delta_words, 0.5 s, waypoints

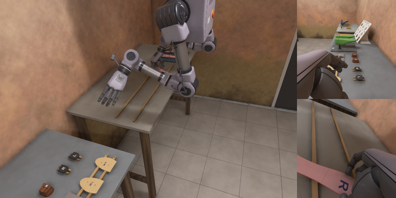R 7 771 1438, 9 99 -7, -88 5 -47, 23, tips 15 21 109, 23 73 109, 5 44 69, -11 41 61, -27 39 55. L -265 575 859, -61 79 4, 13 5 99, 96, tips 15 12 123, 26 -105 124, 5 -106 125, -16 -106 122, -40 -102 103. Base. Camera 1628, -5 58 81, 100 9 0

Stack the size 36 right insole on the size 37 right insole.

R right 7 up 93 away 79 tipaway 30 ccw 12 tipleft 9 close 15t501503499i500497499m500500500r500500501l500500500 L right 0m500500500 B500500500
